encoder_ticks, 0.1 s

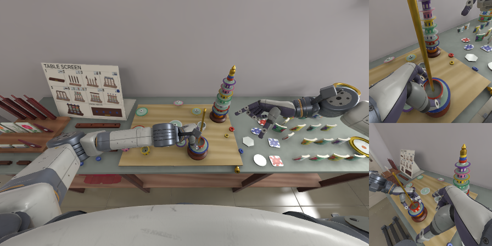R joints 25 87 -30 118 134 -50 -1, 404 -236 242, -35 66 -66, 89 46 -1, 72, tips 15 -12 123, 15 105 124, 7 44 75, -10 40 67, -21 39 60. L joints 53 31 -79 126 29 -67 87, 408 -63 102, -13 -46 -88, -96 27 1, 32, tips 15 -14 124, 15 -77 126, 6 -45 63, -10 -43 56, -22 -42 51. Torso joints 676. Base. Head 0 52. Camera 125 0 600, 62 0 -79, 0 -100 0
2338,3037,1703,3393,3576,1482,2040,72,15,-12,123,15,105,124,7,44,75,-10,40,67,-21,39,60,2656,2399,1148,3482,2375,1289,3041,32,15,-14,124,15,-77,126,6,-45,63,-10,-43,56,-22,-42,51,676,0,0,2048,2050,2640

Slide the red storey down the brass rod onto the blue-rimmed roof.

2338,3037,1703,3393,3576,1482,2039,72,15,-12,123,15,106,124,7,44,75,-10,40,67,-21,39,60,2657,2399,1148,3482,2375,1288,3041,48,16,-2,126,15,-97,125,6,-44,68,-10,-42,59,-21,-40,54,676,0,0,2048,2050,2640
